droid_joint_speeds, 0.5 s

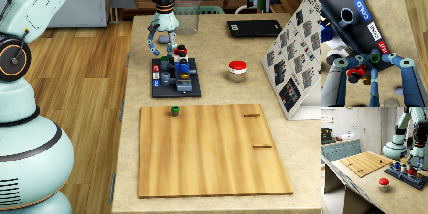R joints 45 44 73 6 57 -78, 422 -437 939, 1 -1 -100, 87 50 0, 40, tips 0 -28 146, 24 14 146, -24 14 147. Torso joints 287. Base. Camera -1283 -414 1697, 87 0 -50, -1 -100 -2

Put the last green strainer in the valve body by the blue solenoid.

[0.08, -0.41, 0.58, 0.04, -0.16, 0.62, 0.65, 0.000, 0.000, 0.000, 0.000, 0.000, 0.000, 0.000, 0.000, 0.000, 0.000, 0.000, 0.000, 0.000]
